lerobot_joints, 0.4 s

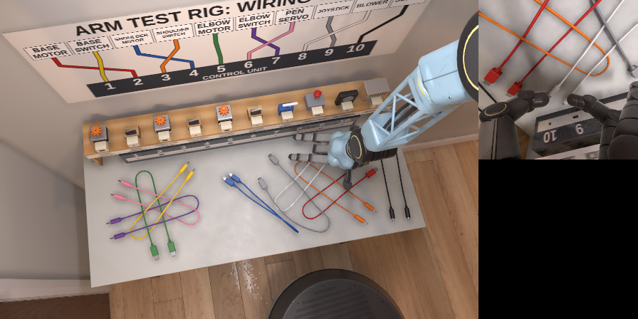R joints 6 59 2 119 -2 -11 -67, 626 -38 45, 22 1 -98, 43 90 11, 29, tips 0 -27 157, 30 125 157, 0 25 160, -30 122 159. Torso joints 766. Base. Camera 362 338 1157, 28 -8 -96, -27 -96 0
{"j1.pos": 6.0, "j2.pos": 59.2, "j3.pos": 1.6, "j4.pos": 119.1, "j5.pos": -2.0, "j6.pos": -10.7, "j7.pos": -66.9, "grip.pos": 19, "thumb_x.pos": 0.0, "thumb_y.pos": -27.3, "thumb_z.pos": 157.5, "index_x.pos": 30.3, "index_y.pos": 124.9, "index_z.pos": 156.7, "middle_x.pos": 0.0, "middle_y.pos": 25.2, "middle_z.pos": 159.8, "ring_x.pos": -30.3, "ring_y.pos": 122.2, "ring_z.pos": 159.3, "t1.pos": 766.1, "forward.pos": 0.0, "left.pos": 0.0, "turn_left.pos": 0.0}

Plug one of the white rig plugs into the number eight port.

{"j1.pos": 5.4, "j2.pos": 61.7, "j3.pos": 0.9, "j4.pos": 116.9, "j5.pos": -0.9, "j6.pos": -11.0, "j7.pos": -65.9, "grip.pos": 17, "thumb_x.pos": 0.0, "thumb_y.pos": -25.3, "thumb_z.pos": 157.5, "index_x.pos": 30.3, "index_y.pos": 124.8, "index_z.pos": 156.4, "middle_x.pos": 0.0, "middle_y.pos": 24.5, "middle_z.pos": 159.7, "ring_x.pos": -30.3, "ring_y.pos": 124.7, "ring_z.pos": 157.3, "t1.pos": 766.1, "forward.pos": 0.0, "left.pos": 0.0, "turn_left.pos": 0.0}
